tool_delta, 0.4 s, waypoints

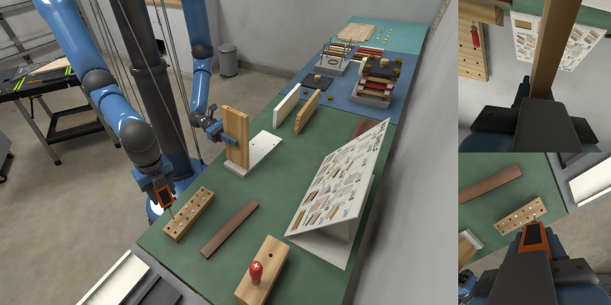R -232 562 413, 0 100 -1, -81 0 -59, 46. L -9 596 671, 74 0 -67, 67 0 74, 22. Base. Camera 1557, -5 70 71, 100 7 0

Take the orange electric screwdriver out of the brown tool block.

R506500443500499500491 L523500500500500500478 B500500500
